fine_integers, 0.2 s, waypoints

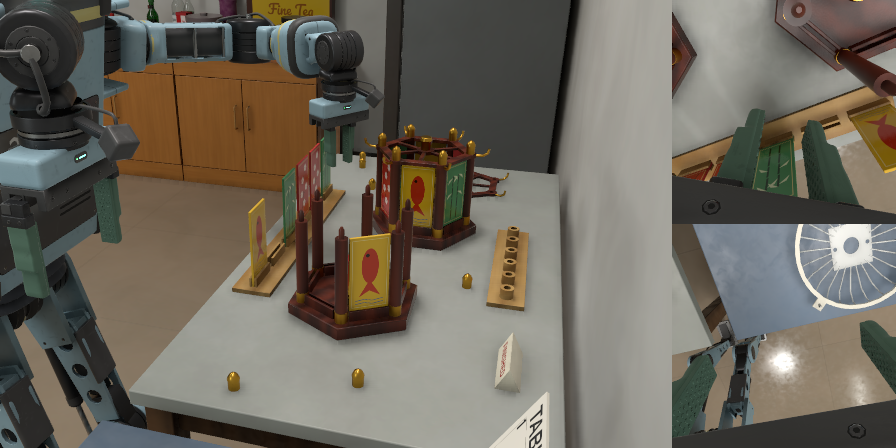R 412 -381 372, 0 0 -100, 0 -100 0, 110. L 475 341 242, 1 0 -100, -57 -82 0, 30. Base. Camera 838 -898 690, -26 87 -42, 96 29 0
41188,-38074,37161,31409,-8,44,11000,47496,34124,24203,-29948,9416,-119,3009,0,0,0

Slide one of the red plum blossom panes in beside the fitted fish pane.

41178,-38074,37155,31411,-24,73,11000,45105,38601,23576,-31169,3546,-107,3009,8,-1,1
